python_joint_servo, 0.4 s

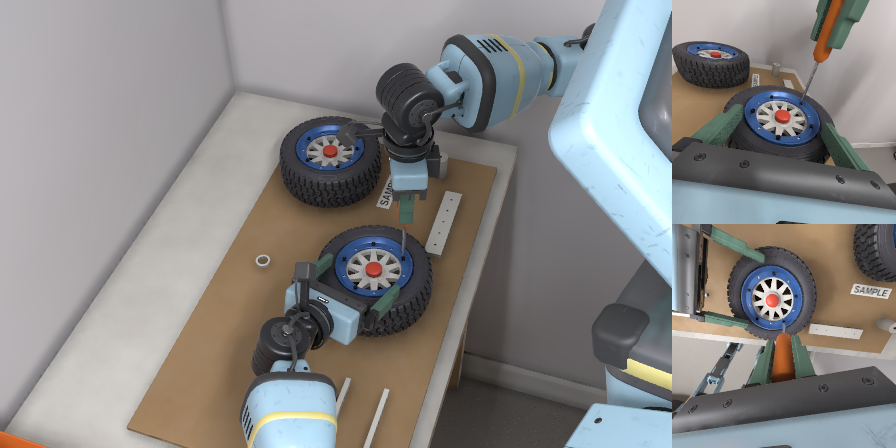R joints 104 19 -83 83 -91 96 -155, 513 -69 194, 0 1 -100, 64 -77 0, 22. L joints 66 31 -66 79 -51 43 -79, 537 15 98, 10 -96 -27, -99 -10 0, 110. Torso joints 487. Base. Camera 43 627 1078, 45 -51 -74, -78 -63 -4
right.servo_j([1.816, 0.332, -1.449, 1.454, -1.595, 1.679, -2.711])
right.gripper.move(0.022)
left.servo_j([1.159, 0.538, -1.145, 1.370, -0.883, 0.751, -1.380])
left.gripper.move(0.110)
torso.move(0.487)
base.move(0.000, 0.000, 0.000)

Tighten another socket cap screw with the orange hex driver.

right.servo_j([1.802, 0.330, -1.454, 1.453, -1.610, 1.667, -2.512])
right.gripper.move(0.013)
left.servo_j([1.163, 0.535, -1.153, 1.362, -0.888, 0.755, -1.374])
